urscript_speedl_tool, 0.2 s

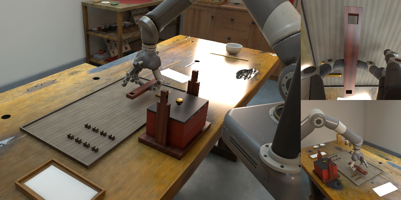R 0 518 1091, -4 100 2, -82 -4 57, 27, tips 0 -27 157, 30 101 174, 0 23 159, -30 101 174. Base. Camera 567, 2 47 88, 100 -4 0

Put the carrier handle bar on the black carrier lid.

speedl(in_tool([0.092, -0.114, -0.111, 0.00, 0.02, 0.00]), a=5)
rq_move(235)
set_thumb([0.000, 0.000, 0.000])
set_index([0.000, 0.000, 0.000])
set_middle([0.000, 0.000, 0.000])
set_ring([0.000, 0.000, 0.000])
set_base([0.000, 0.000, 0.00])
